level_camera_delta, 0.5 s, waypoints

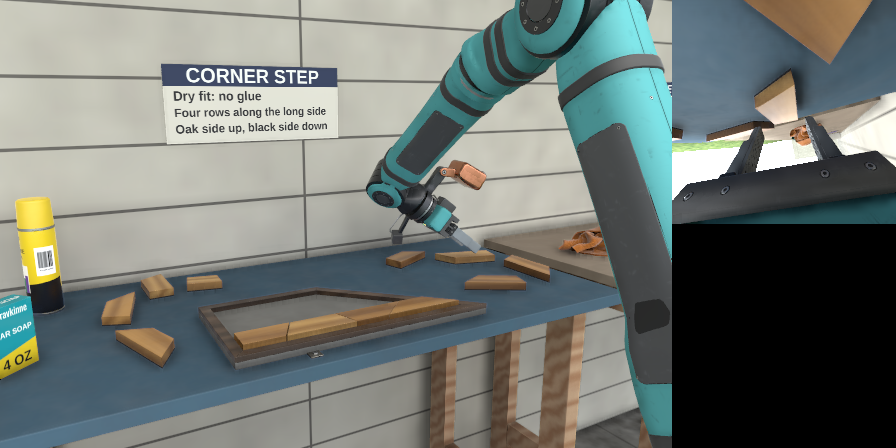R 282 285 1152, 77 62 16, -20 0 98, 58. Camera 325, 0 20 98, 100 1 0

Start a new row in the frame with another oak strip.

R499512501
